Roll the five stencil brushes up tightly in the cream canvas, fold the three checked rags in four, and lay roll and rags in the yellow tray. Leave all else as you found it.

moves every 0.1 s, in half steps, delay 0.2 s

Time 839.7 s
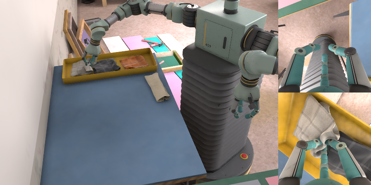C539 R409734617466594495592535516002t500487646i506502647m492502648e486660659 L588694452500600500409500458027t500521646i518489647m481489647e656643436

hold
R506496497e498494499
R511496492e498492499
R514496492
R513498493
R509498496
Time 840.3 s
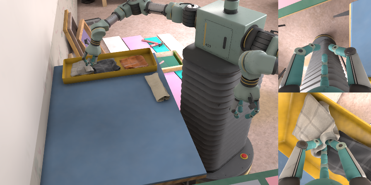C539 R410734617466594495592535516002t500487646i506502647m492502648e486659659 L588694452500600500409500458027t500521646i518489647m481489647e656643436

hold
hold
hold
Rt500512494i480490486m521490486
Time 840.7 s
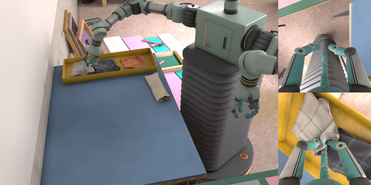C539 R411735616466594495592535516002t500487646i506502647m492502648e486659659 L588694452500600500409500458027t500521646i518489647m481489647e656643436

Rt500502497i494498493m507498493
Rt500491500i510508498m491507498
Rt500488502i516511500m485511500
Rt500488502i518512501m483511501
Rt500494501i510506501m490506501
Rm497502500
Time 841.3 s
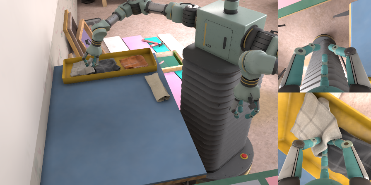C539 R411735616466594495592534516024t500477646i516509646m483509646e486659659 L588694452500600500409500458027t500521646i518489647m481489647e656643436

hold
Rt500501500
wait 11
R506492501
R510488503
R516482504
R520478504
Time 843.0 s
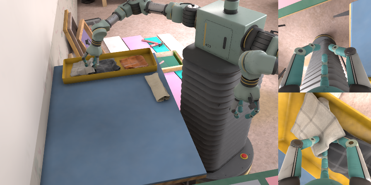C539 R412734616466594495592534516036t500474647i523513646m478513646e486659659 L588694452500600500409500458027t500521646i518489647m481489647e656643436

R523474504
R522470501
R522468501
R522464498
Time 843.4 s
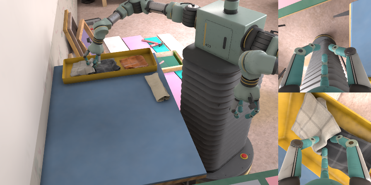C539 R414731616466594495592535516036t500474647i523513646m478513646e488659662 L588694452500600500409500458027t500521646i518489647m481489647e656643436

R519464499
R518464496
R517464494
R516464491
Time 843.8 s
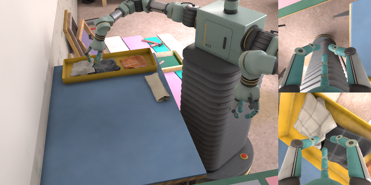C539 R418726616466594495592535516036t500474647i523513646m478513646e491658665 L588694452500600500409500458027t500521646i518489647m481489647e656643436

R516466488
R515466485
R513466484
R514466483
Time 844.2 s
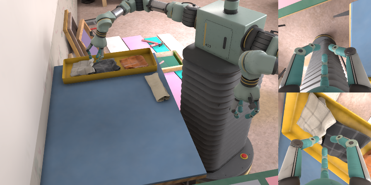C539 R421720615466594495592535516036t500474647i523513646m478513646e492657666 L588694452500600500409500458027t500521646i518489647m481489647e656643436

R513470484
R511474488
R509478491
R507484495
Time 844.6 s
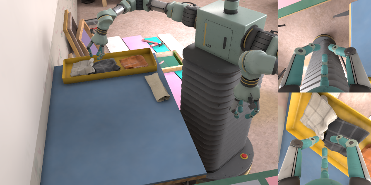C539 R423715612466594495592535516036t500474647i523513646m478513646e491656666 L588694452500600500409500458027t500521646i518489647m481489647e656643436

R505490496
hold
R503496499
hold
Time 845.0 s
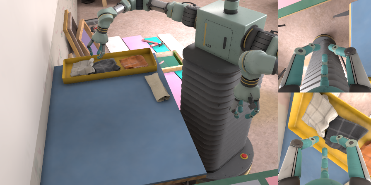C539 R424712610466594495592535516036t500474647i523513646m478513646e491656666 L588694452500600500409500458027t500521646i518489647m481489647e656643436

hold
R496500503499500497500t500508500i494496500m506496500
R488504505501500494500t500511500i491495500m509494500
R477510508502500488500t500501500i498499500m502499500
R469514510502500483500t500505498i494496497m507496497
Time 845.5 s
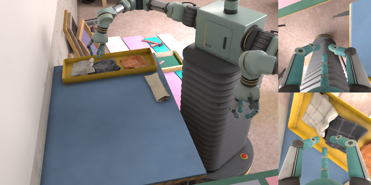C539 R423712610467594495593534516029t500479647i520512646m480511646e491656666 L588694452500600500409500458027t500521646i518489647m481489647e656643436

R463518514503502479500t500503500i498499500m503499500
R458522514504502477500
R457524515504502477500i499499502m501500502
R458524514504500477500t500504498i496498498m504497498
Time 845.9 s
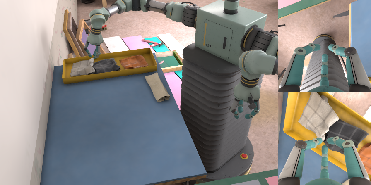C539 R417715612477597496596523516016t500485646i515508645m486508646e487655660 L588694452500600500409500458027t500521646i518489647m481489647e656643436

R461526513503500479500t500510495i488493493m512493493
R465530510503500481500t500499500i499500500m500500501
R472532510503502486500m496502503
R480528507501500489500i505503504
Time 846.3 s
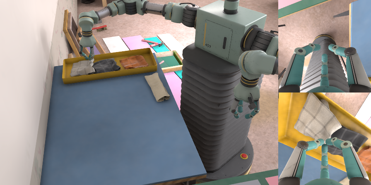C539 R410721615492600498598508516002t500491644i508505643m493504643e479654648 L588694452500600500409500458027t500521646i518489647m481489647e656643436

R485522506501500494500t500498501
R491514504500500496500
R496506503
hold
